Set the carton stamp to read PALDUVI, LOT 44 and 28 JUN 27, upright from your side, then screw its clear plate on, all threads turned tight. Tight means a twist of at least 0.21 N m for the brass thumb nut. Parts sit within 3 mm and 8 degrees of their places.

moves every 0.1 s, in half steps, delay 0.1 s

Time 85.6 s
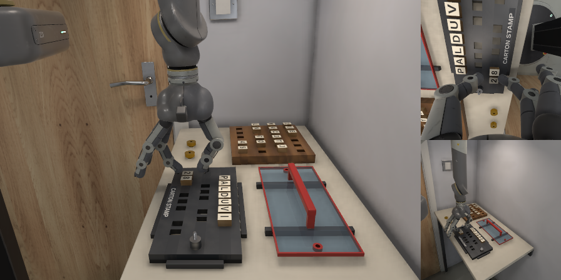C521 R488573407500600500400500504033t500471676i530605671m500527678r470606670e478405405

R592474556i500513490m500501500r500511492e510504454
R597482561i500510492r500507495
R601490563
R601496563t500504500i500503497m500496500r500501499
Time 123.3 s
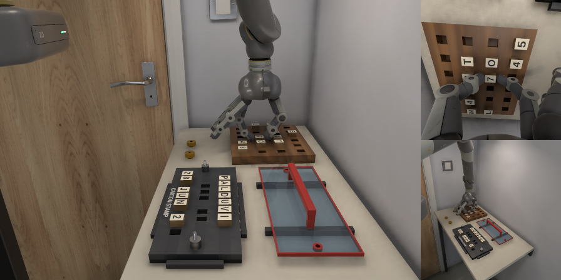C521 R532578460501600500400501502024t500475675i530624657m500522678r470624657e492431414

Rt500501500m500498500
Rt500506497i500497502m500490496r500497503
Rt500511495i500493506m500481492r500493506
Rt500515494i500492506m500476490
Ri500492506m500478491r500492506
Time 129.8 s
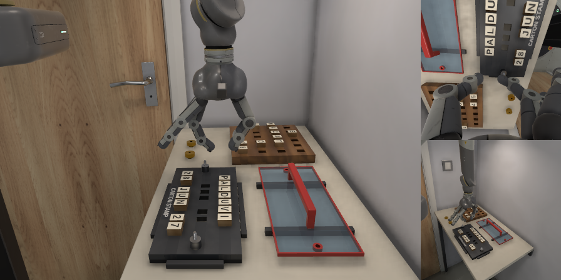C521 R505566419499600501400499503030t500472675i530624657m500525677r470621661e479404393

R549500620504498498500t500501500i500501500m500497500r500503497
R549500620t500506499i500496503m500492498r500502498
R547500618t500496502i500503497m500508503r500509492e513538559
R547500618
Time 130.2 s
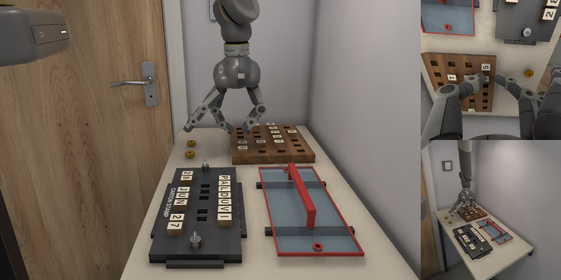C521 R516566446500600502400500503017t500477674i530621660m500517676r470618663e483412403

R547500620i500504497
R549502618502500498500r500504496
R545508610t500499500
R540514598
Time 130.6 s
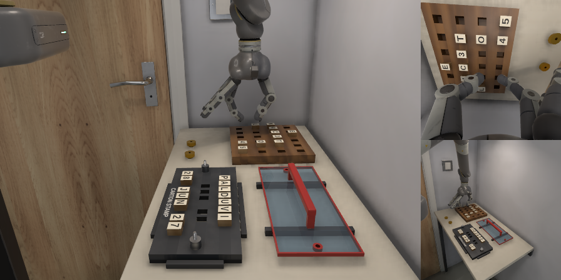C521 R528567476500600503400500503028t500473676i530625657m500524678r470623659e487426420

R529520573502500498500
R518524545r500504496
R509520518
R504514504r500503497
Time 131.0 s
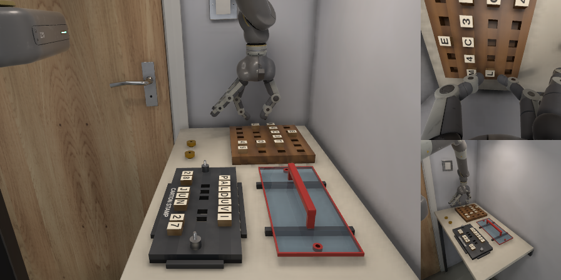C521 R532571487500600503400500503029t500473676i530625657m500524678r470622660e488435427

R502508500
hold
hold
hold
Rr500503497
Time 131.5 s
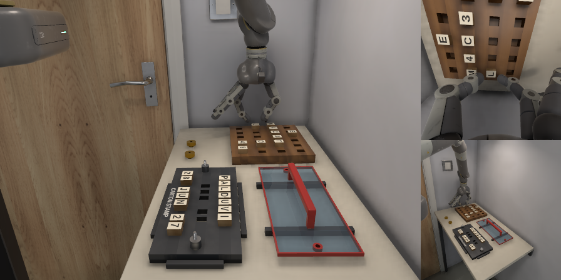C521 R533573488500600504400500503029t500473676i530625657m500524678r470621660e489437427

hold
R500510500
R500518500500498500500r500503497
R500520500
R500518500
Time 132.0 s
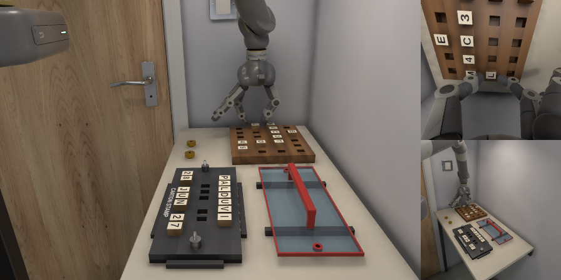C521 R533575488500600504400500502029t500473676i530625657m500524678r470620661e489438428

R498514500r500503497
R500510500t500504500m500496500r500506495
Rt500505500m500495500
R502502498
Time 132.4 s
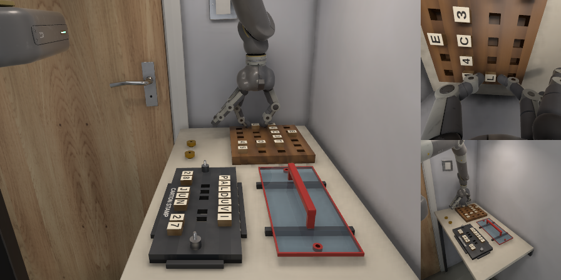C521 R532578488500600504400500502027t500474676i530625657m500524678r470619662e489440428

Rt500504500m500499500
Rt500502499m500495498r500501499
Rt500508497i500496503m500486495r500497502
Rt500513495i500492506m500478491r500493505
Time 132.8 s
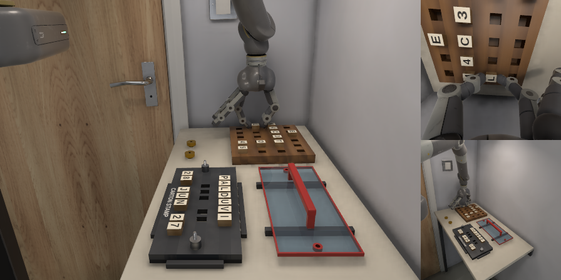C521 R533578488500600504400500502022t500477676i530625657m500522678r470624658e490440428

Rt500514495i500493506m500477491r500491507
Rt500515495i500492506r500493505
Ri500492506r500497502
Ri500492506r500499501
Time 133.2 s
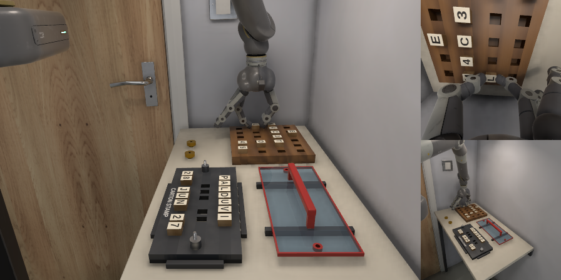C521 R533578488500600504400500502018t500478675i530617663m500519677r470610669e490440428

R498494500i500492505
R498484500i500492505r500502499
R500472500i500492505
R498464496i500492505
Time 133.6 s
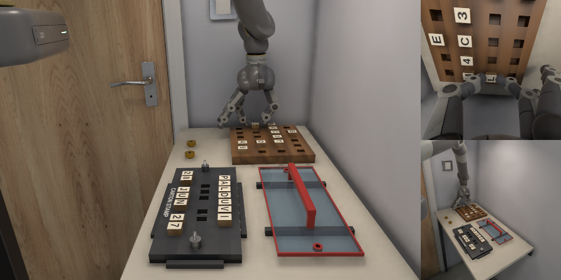C521 R532577488500600504400500502018t500478675i530607670m500520677r470608670e489439428

R493460484
R484460463
R471464435
R460472406
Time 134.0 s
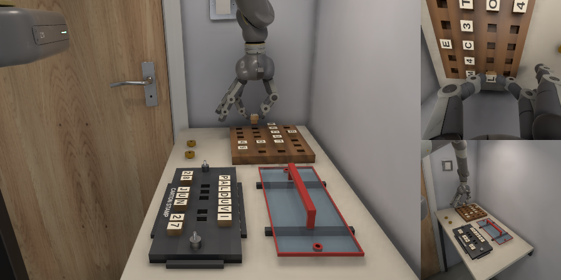C521 R531568484501600504400501502018t500478675i530599675m500520677r470608670e488431424

R453482388500502500500
R447490379
R446496377
R448498377e481454443
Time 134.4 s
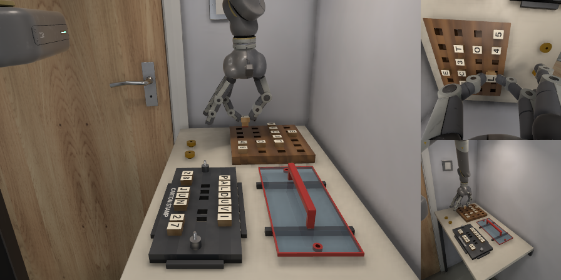C521 R521564460502600504400501503018t500478675i530599675m500520677r470608670e484415411

R448500375e480460445
R448500377500502502500e483464443
R448504377e485472443
R447508379e486478447
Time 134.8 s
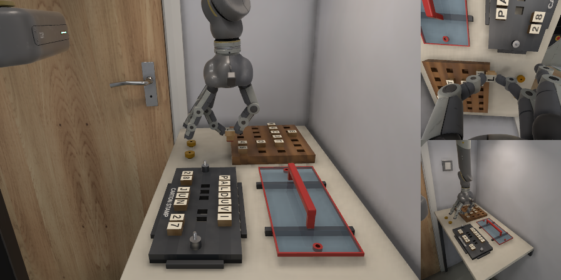C521 R509564433501600504400501503018t500478675i530599675m500520677r470608670e479405398

R451514386e492488456
R457522398e500498466
R467528426e509510482
R478530453e516518499
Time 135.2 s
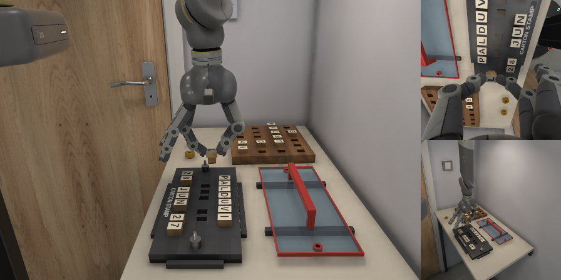C521 R498567407501600505400501504018t500478675i530599675m500520677r470608670e477402388

R489530477498500502500e519522513
R496526494e519522521
R502516500
hold
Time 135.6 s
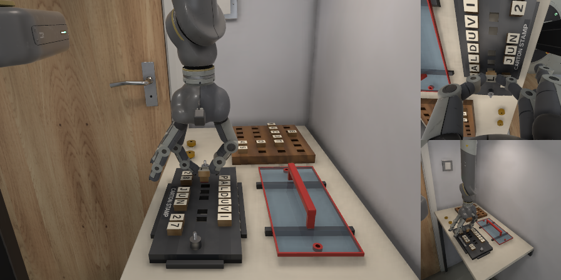C521 R495574401500600504400500503018t500478675i530599675m500520677r470608670e482407390

hold
hold
R502502502
R502506502
